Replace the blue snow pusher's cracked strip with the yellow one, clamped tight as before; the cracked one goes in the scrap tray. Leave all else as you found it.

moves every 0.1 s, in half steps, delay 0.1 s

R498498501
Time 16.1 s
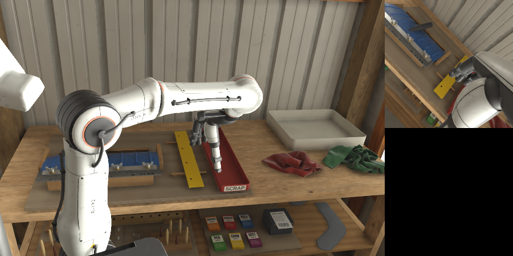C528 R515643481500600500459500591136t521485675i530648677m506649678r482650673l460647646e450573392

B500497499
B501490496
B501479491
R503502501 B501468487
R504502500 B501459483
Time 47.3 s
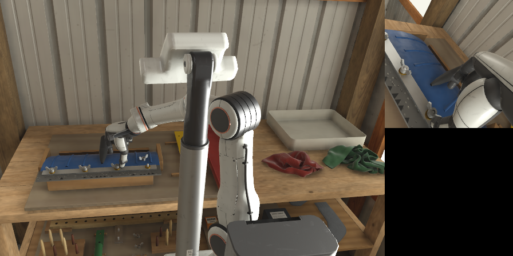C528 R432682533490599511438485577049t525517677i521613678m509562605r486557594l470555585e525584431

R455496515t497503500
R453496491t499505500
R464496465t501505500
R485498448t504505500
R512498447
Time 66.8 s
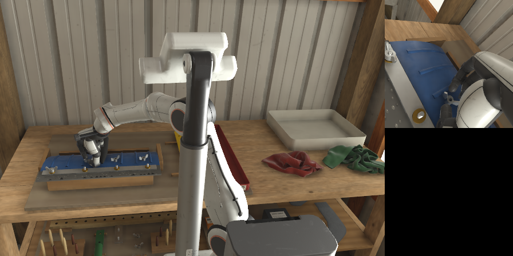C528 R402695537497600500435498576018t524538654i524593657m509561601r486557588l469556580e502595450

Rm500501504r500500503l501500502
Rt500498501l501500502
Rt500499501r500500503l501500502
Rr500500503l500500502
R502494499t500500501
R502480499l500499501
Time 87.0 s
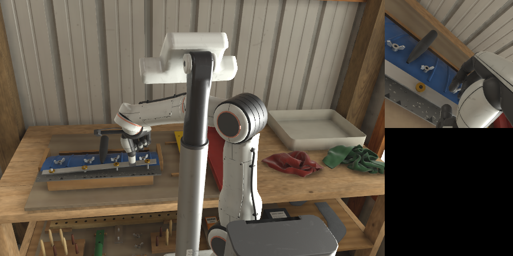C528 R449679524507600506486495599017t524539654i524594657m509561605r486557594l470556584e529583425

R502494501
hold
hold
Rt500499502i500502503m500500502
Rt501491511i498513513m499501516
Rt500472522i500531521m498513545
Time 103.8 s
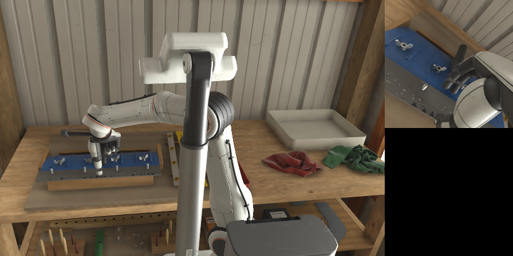C528 R418687519499600497483503599059t521526677i533606678m509606678r486557594l470555585e511588435

R503514495516500502500
R502506494515500504500t500501500i501499500
R502504494510500503500t500510499i500494499m500495499r500501498l500501498
R504506493t502523496i499488498m500489497r500500496l501500496
R505504491t503536491i498482496m499483495r500500496l501501496
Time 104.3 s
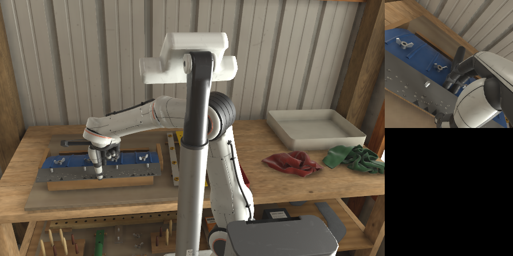C528 R418690518497600507483493598052t521529676i533602678m509604677r486557593l470556584e512587433

R505504491502500501500t503528493i499487497m500488496l501500498
R505504489t501511498i499494499m500495499r500500501l500500501
R506504487506500500500t500495501i500502500m500502500r500500503l500500503
R506506485512500501500t500488501i500504500m500504500
R506508485518500503500t500485502m500502500r500500502l500500502
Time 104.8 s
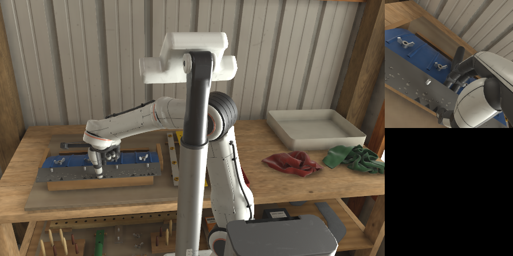C528 R418690516497599511483489598050t522537675i534608678m509608678r486557593l470556584e513587432

R506510487520500503500t500484502
R503506490518500503500t500493501
Rt500501500i500496500
Rm499496500
Ri500495500m499495500
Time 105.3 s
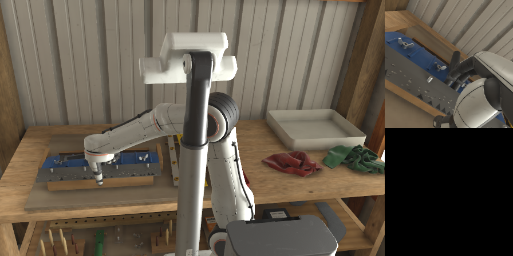C528 R419691516495598522484478596066t522523677i534611678m509611678r486557593l470556584e514586430

Ri499494499m500494499
R503498497504500501500i499493499m500494499
R503498495508500502500m500493499
R504498493512500501500t500502500i500498500m500497499
R502498492512500501500t500509498i500495499m500495498r500501498l500500498
R502498494510500503500t500514498i499493499m500492498r500500496l501500496
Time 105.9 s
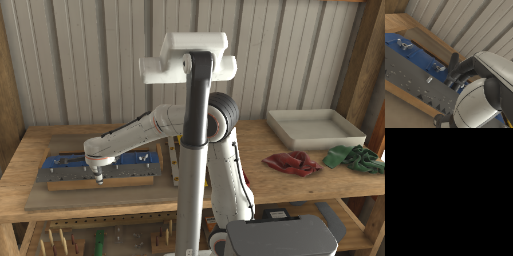C528 R419691516494596528484472595063t522526677i534610678m509610679r486557593l470556584e514586430

Rt501517497i499489499m500489497r500500496l501501496
Rt501515497m500489497r500500496l501501496
Rt501516497i499488498m499487497r500500496l501501496
Ri499488498r500501496
Rr500501496l500501497
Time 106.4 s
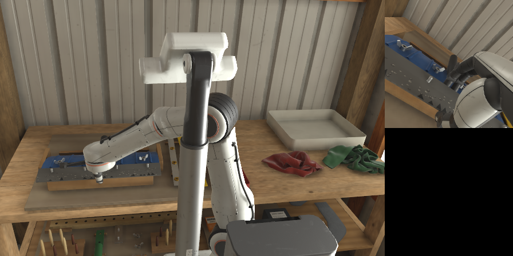C528 R419692516493595530484469594057t522531676i534609678m509609678r486557587l470557578e513586429

Rm500488497r499501496l500501497
hold
Rr499501497l500501497
R502492499496500499500
R501486502486500496500
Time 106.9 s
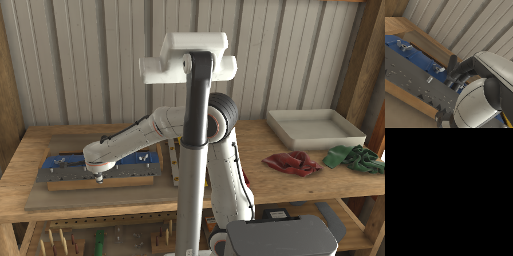C528 R419692516493595530484469594057t522531676i534609678m509609678r486558582l470558574e513586430

R501480504478500496500r500502498l500501499
R501476504476500498500
R501472504478500498500
R501466502484500498500
R502458501490500497500
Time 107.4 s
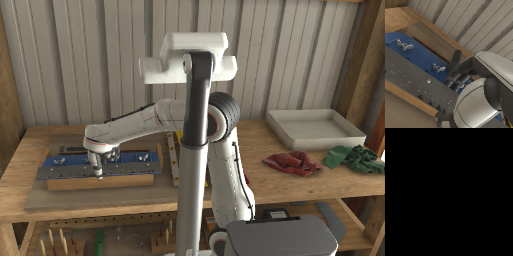C528 R418687516497599511483488598057t521530676i533608678m509608678r486560579l469560572e515586431

R502448501
R502454501
R502476501
hold
hold
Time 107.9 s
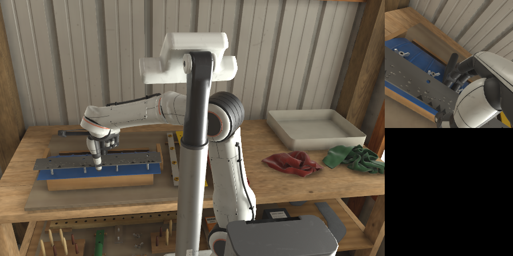C528 R419678516498600508483491598057t521530676i533608678m509607678r486560579l469560572e517586430

hold
R542498520498486499500
R582500541496470499500
R597498549496466499500
R590500545498468499500
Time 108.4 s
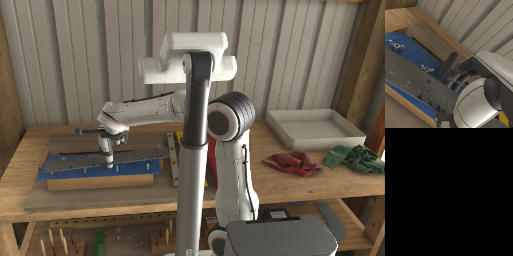C528 R432678523498600506466494594057t522530676i533607678m509607678r486560579l469560572e525584427

R578500540498472499500
R569500535498476499500
R564498532500478500500
R563500529501480498500
R562498531499480498500
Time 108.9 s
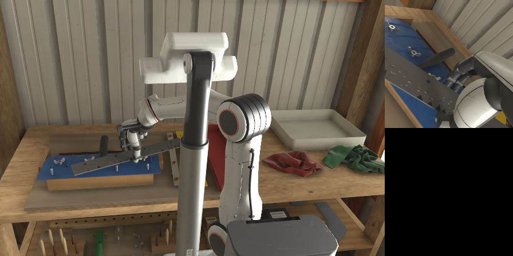C528 R450679533497600504445495584057t522530676i533607678m509607678r486560579l469560572e531583425

R558498530498480499500t501519496i499491499m500491498r500501500
R562500533498478499500
R565500534499476498500
R569502535499474498500
R578504540498470499500
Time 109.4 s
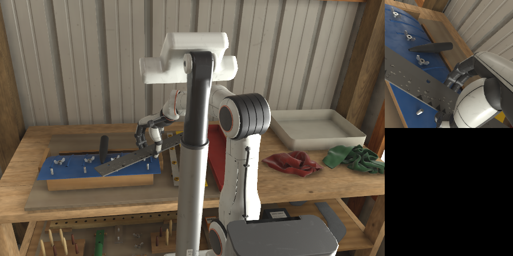C528 R468679542498600502428497570057t522530676i533608678m509608678r486561580l469560572e531584430

R587504546498466499500
R594506550499464498500
R595510548499466498500
R593512548501468498500
R593512548501468498500
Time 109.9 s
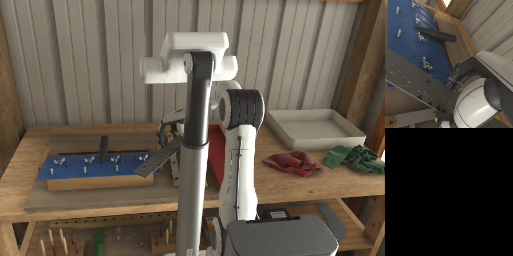C528 R490681554498600501411498546057t522530676i533608678m509608678r486561580l469560572e532586443

R593514548499466498500
R593516548499466498500
R593518548500466500500
R591518547500466500500
R593518548501466498500
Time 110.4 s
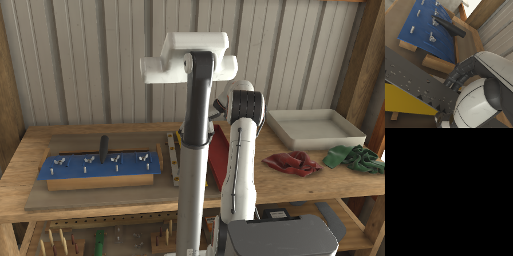C528 R517686569497600501401497512057t522530676i533608678m509608678r486561580l469560572e541599470

R591518547499468496500
R585516546499470496500
R579516544499470498500
R562512531501478498500
R531508515501490498500
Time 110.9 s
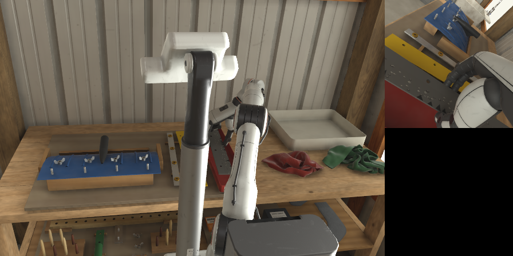C528 R538690580497600501401497487057t522530676i533608678m509608678r486561580l469560572e549615487

hold
hold
hold
R499498498499498498500
R501500498
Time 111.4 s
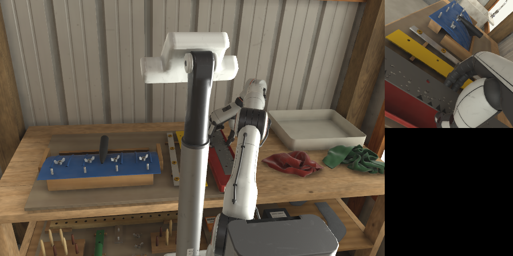C528 R540691581498600500401498484057t522530676i533608678m509608678r486561580l469560572e550621491

R506520500504502499500
R513540499508504500500
R511544497510502501500
R505536497512502503500
R501522496510500503500
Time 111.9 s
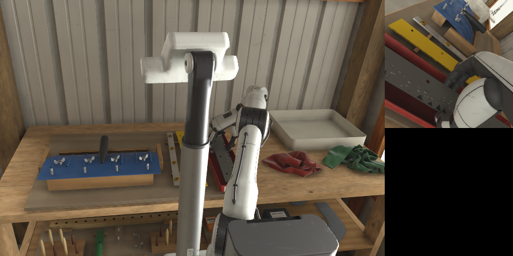C528 R542699582498600506401499485057t522530676i533608678m509608678r486561580l469560572e551619489

R501512496506500502500t500515497i500493499m499493498
R501504496504500499500t500506499i500497499m500497499
Rt500499500i500501500m500501500
Rt500499500i500501500
Rt500498500i500502500m500503500
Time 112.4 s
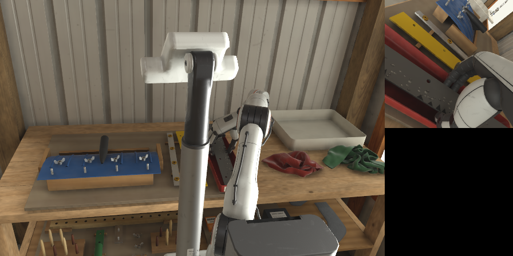C528 R542701582497599510401498485058t522529676i534609678m509608678r486561580l469560572e552616487

Rt500497500i500502500
Rm500503500
Rm501503500
Rt500496500i500499500m501504500
Ri500498500
R501504498t500495500
Rm500504501
Rt500494500
Rm500505501
R501506498501500498500t500493501
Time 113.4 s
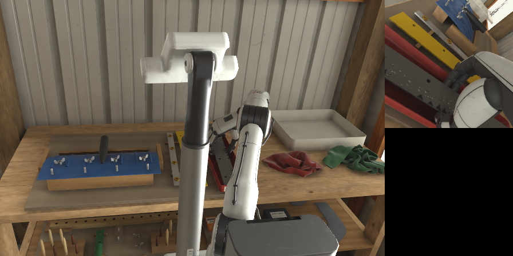C528 R542701582496599510401498486060t522529676i534610678m509609678r486561580l469560572e552616487

R501508496502500499500t500492501i499500500m500507501
Rt499487501i499502500m500509501r500497504l500500503
Rt499486501i500502500m500509501r500497509l501497507
Rt500484501m500509501l502495506
Rt500483501l501497506
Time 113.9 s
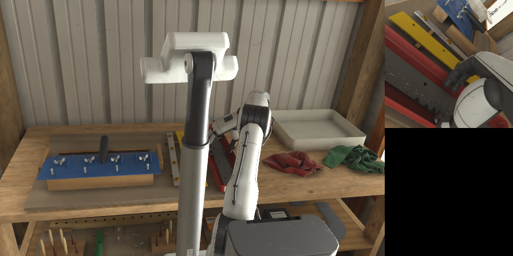C528 R542701582496599512401498486063t521527676i533611678m509610678r486558587l470557578e551615486

Rt500482500m500510501r500500503l500500504
R502510499t500482500m500511501r500500503l500501504
Rt500481500r500500503l501500503
Rt500480500m500513502r500500503
Rt500479500r500500503l500499501
Rt499478500m500514502
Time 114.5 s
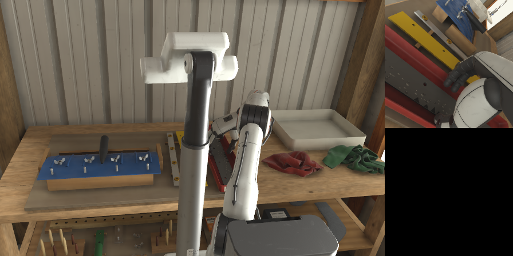C528 R541701582496599512401498486063t522526676i533612678m509610677r486557593l470556584e551615486

Rt499477500m500515502
Rt499476499m500516502
Rt499475499
Rt499474499m500517502
Rt500480500m500512502
Rt500493501i500498500m500503501r500500499
Rt501504500i500495500m500498500r500500496l501501497
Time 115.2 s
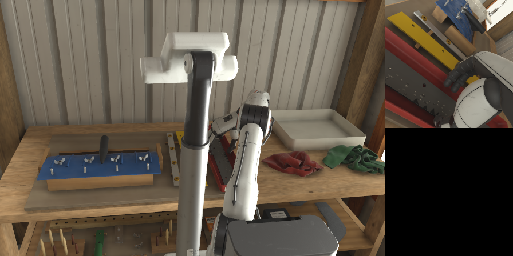C528 R541701582496599512401497486066t521523676i533612678m509610677r486557594l469555584e551615486

Rt501513498i500492499m500494499l501501496
R502506499t501511498i500495499m500496499l501501497
R493474496t500504500i500499500m500498500l501500500
R475440493499498498500t499494501i500504501m500503501r500500502l500500502
R445440489494498498500t499489502i500505501m500505502r500500503
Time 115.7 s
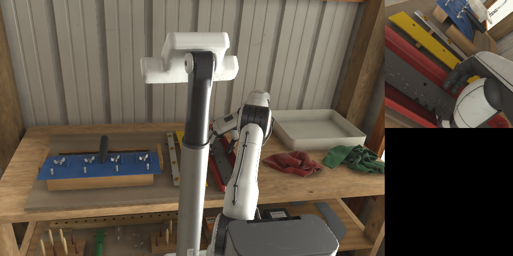C528 R541698581496599511401498485051t522533675i533605677m509606677r486557590l470556581e550614485

R417470486486498498500t500490501i500504500l500500503
R402496486484498498500r500500502
R398504485486498498500t500498500
R403514482492498500500
R410522482
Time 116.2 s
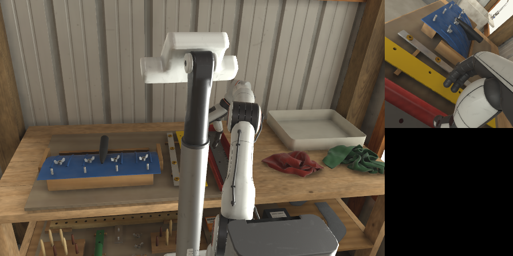C528 R520693578498600501401498484066t521523677i533610678m509610678r486557594l470556584e542613486

R443514489
hold
R501498498
R502498499
hold
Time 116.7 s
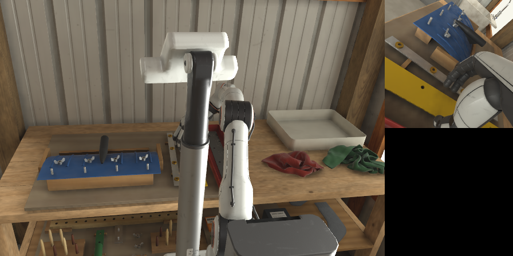C528 R507696576497600500401497483066t521523677i533610678m509610678r486557594l470556584e537612485

hold
R500520500
R498540501500498500500
R498546499
R498536499
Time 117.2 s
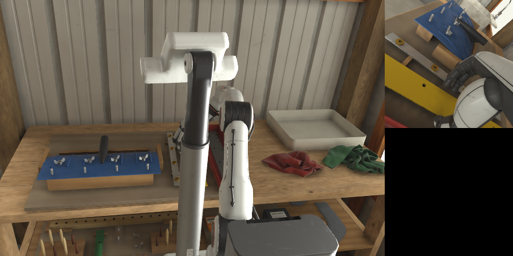C528 R507702576497600500402497483066t521523677i533610678m509610678r486557594l470556584e537614487

R501520498
hold
hold
Rt500503500i500498500m500497499
Rt500505500i500496500m500494499
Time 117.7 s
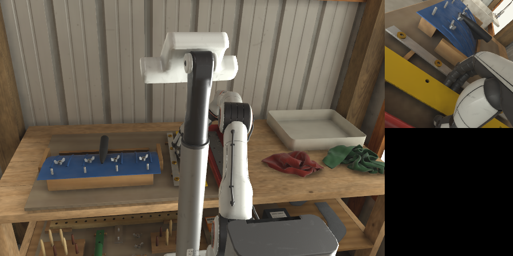C528 R507705577498600500402498483066t522523677i533610678m509610678r486557594l470556584e537615488

Ri500496500m500495500
Rt500505500i500496500m500495500
Rt499500500i500496500m500501500
Ri500496500
Rt500505499i500499500m500498499
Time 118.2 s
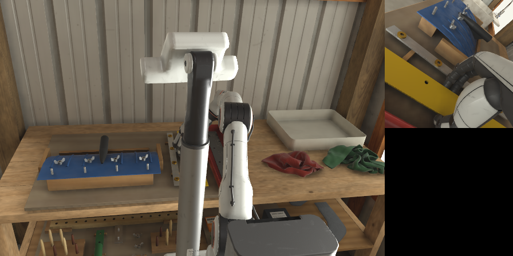C528 R507705577498600500402498483060t522524677i534605678m509606678r486557594l470556584e537615488

Rt500514498i500497499m500493498r499500496l500500497
Rt501521497i499493499m500490498l501500496
Rt501522497i499492499m500491498r500500496
Ri499491499m500491498r500500496l501501496
R499496496m500490498r500500496
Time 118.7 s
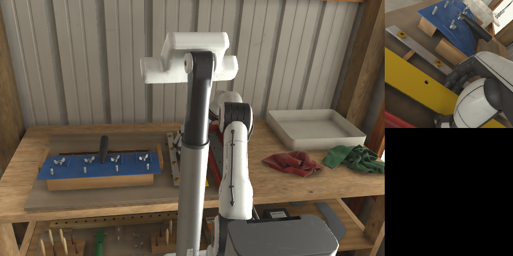C528 R507705577498600500402498483057t522526677i533604678m509604677r486557589l470556580e537615488

R499484496r500501496l501501497
R501460498r500501496l500501497
R502444501
R501458498r500501496l500501497
hold
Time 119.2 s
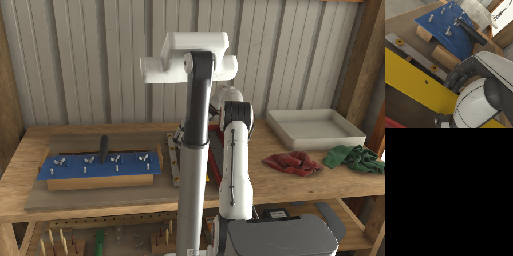C528 R507697577497600500402497483057t522526677i533604678m509604678r486558584l470558576e537613486

Rr499501497l500501497
hold
Rr499502498
hold
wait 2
R499498496
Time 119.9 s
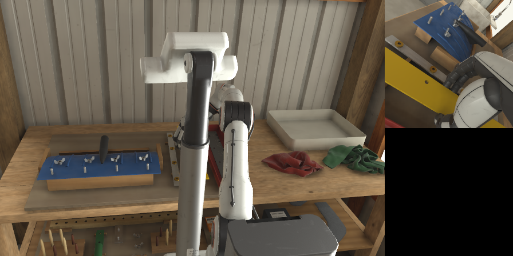C528 R507697576497600500402497483057t522526677i534604678m509604678r485560580l469559572e537613486

hold
R501496498
hold
R494474492500506500500
R482436483501516502500
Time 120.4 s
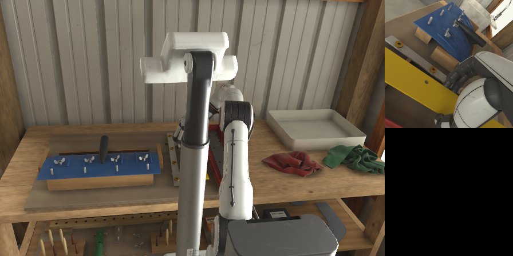C528 R506696576497600500401497483057t522526677i534604678m509604678r485560580l469559572e537613486

R464416472503522503500
R450432464504526501500
R444460462502528501500
R449478466499532502500
R449488468499534502500
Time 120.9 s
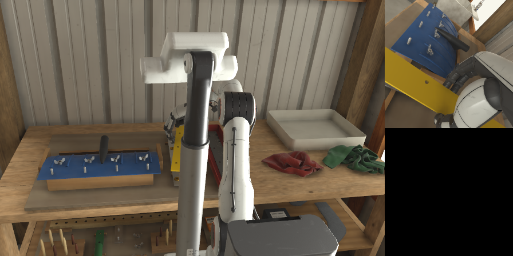C528 R495681568496600502400496506057t522526677i534604678m509604678r485560580l469559572e534599471

R441492464502536501500
R434494460502536501500
R431494457502536501500
R431496457502538501500
R429496456502538501500
